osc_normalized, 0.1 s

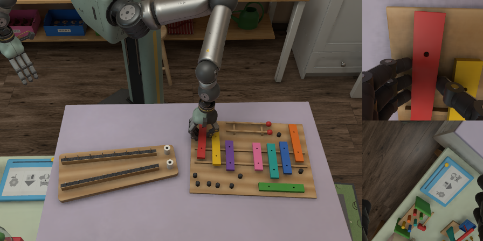R 483 40 204, 0 0 -100, 0 100 0, 126, tips 0 -75 145, 23 74 147, 0 74 147, -23 74 147. L 94 648 29, 8 0 -100, -66 75 -5, 27, tips 0 25 145, 23 -21 147, 0 -20 147, -23 -20 147. Base. Camera 750 1221 1210, -43 -45 -79, -73 68 1

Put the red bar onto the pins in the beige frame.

[0.000, 0.000, 0.000, 0.000, 0.000, 0.000, -1.00, 0.000, 0.000, 0.000, 0.000, 0.000, 0.000, 0.000, 0.000, 0.000, 0.000, 0.000, 0.000, 0.002, 0.000, 0.017, 0.000, 0.000, 0.000, 0.83, 0.000, -0.016, -0.009, 0.000, 0.009, -0.003, 0.000, 0.012, -0.003, 0.000, 0.009, -0.003, 0.000, 0.000, 0.000]
